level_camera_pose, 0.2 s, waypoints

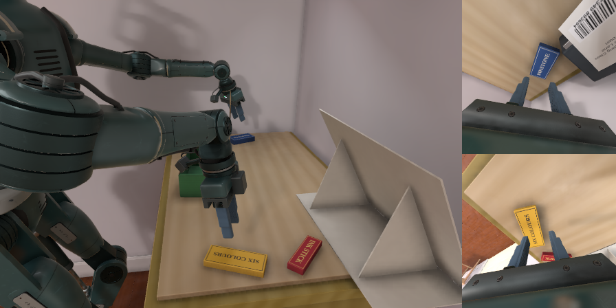R -1 366 500, 17 98 -4, 24 0 97, 40. L 31 331 1189, 32 93 20, -55 1 83, 40. Base. Camera 1237, 0 39 92, 100 0 0
R500591375517598496524500597040 L508583547532593520445501583040 B500500500

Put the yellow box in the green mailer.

R502592370516599495526501597040 L511583552531592523439501580040
